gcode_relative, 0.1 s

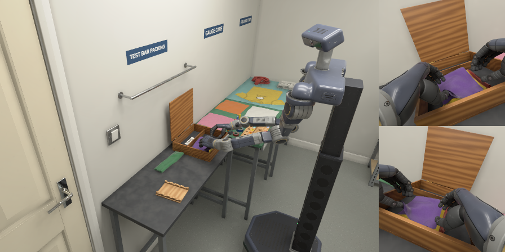R 599 -62 876, 36 48 -80, 91 1 41, 25, tips 15 27 124, 21 67 126, 4 67 125, -13 68 122, -28 70 109. L 599 59 876, 37 -46 -81, -91 -1 -41, 26, tips 15 -26 124, 21 -67 125, 4 -67 125, -13 -68 122, -28 -70 110. Base. Camera 0 1426 1831, 42 -77 -48, -88 -48 1

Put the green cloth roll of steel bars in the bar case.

T1 G91 G1 X-3.0 Y-2.0 Z6.5 A0.0 B0.0 C0.0 S25.8
T2 G91 G1 X-3.2 Y0.9 Z6.6 A0.0 B0.0 C0.0 S25.9
